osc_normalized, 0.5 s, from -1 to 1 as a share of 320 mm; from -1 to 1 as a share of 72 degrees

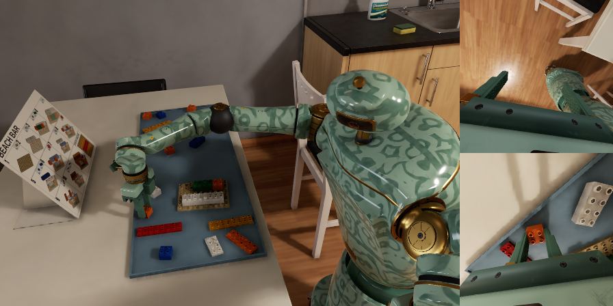R 725 -246 30, -1 1 -100, -54 -84 0, 30. L 352 433 194, 0 0 -100, 0 -100 0, 110. Base. Camera 657 638 792, -19 -81 -56, -97 26 -5

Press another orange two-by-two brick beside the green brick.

[-0.060, -0.032, 0.086, 0.000, 0.002, 0.049, 0.63, 0.000, 0.000, 0.000, 0.000, 0.000, 0.000, -1.00, 0.000, 0.000, 0.000]
